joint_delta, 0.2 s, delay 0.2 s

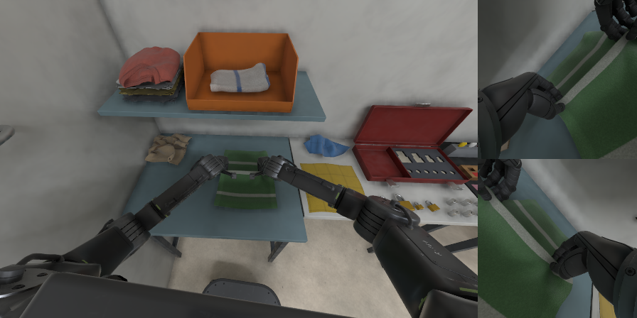R joints 51 21 -78 79 21 -52 57, 583 -33 825, 6 1 -100, 97 25 6, 2, tips 13 35 102, 17 49 105, 3 50 105, -11 45 102, -23 47 92. L joints 26 22 -42 89 8 -61 40, 569 128 823, 7 0 -100, -100 5 -7, 2, tips 13 -35 103, 18 -50 105, 3 -51 105, -11 -46 102, -23 -48 92. Torso joints 790. Base. Head 7 50. Camera 131 10 1455, 63 8 -77, 12 -99 0

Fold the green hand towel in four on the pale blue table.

R473571521682352443599498t501512495i500492498m501496498r500501500l500499500 L434541520673391478560498t501488495i499509497m500504499r500500500l500501500 B500500500 E500500
